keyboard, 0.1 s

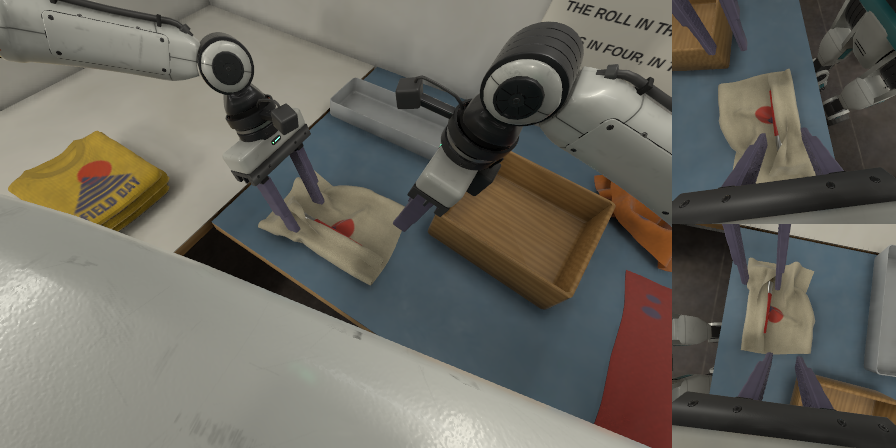R 119 397 272, -15 98 15, 56 -4 82, 42. L -57 447 307, 31 93 -21, -57 0 -82, 62. Base. Head 22 58. Camera 507, 0 85 53, 100 0 0

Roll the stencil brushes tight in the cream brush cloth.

R> a1 f5 w8 k1 l1 x3 L> d1 w9 i1 j2 x3
